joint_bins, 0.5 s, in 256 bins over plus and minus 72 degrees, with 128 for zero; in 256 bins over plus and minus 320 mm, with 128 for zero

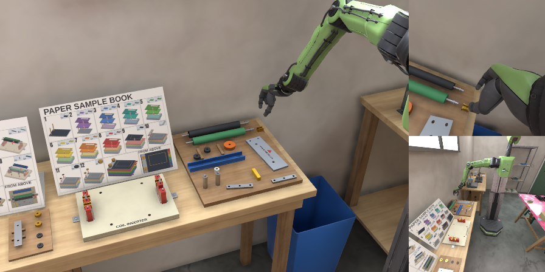R joints -65 75 77 -30 163, 147 -707 116, 24 -8 -97, -6 -100 7, 22, tips 15 21 124, 15 73 126, 6 43 74, -10 40 66. Torso joints 891. Base. Camera 832 622 1052, -26 -77 -58, -95 33 -1

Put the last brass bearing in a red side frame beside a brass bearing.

132 125 125 131 123 57 128 128 128 128 128 128 128 128 128 128 128 128 128 129 128 128
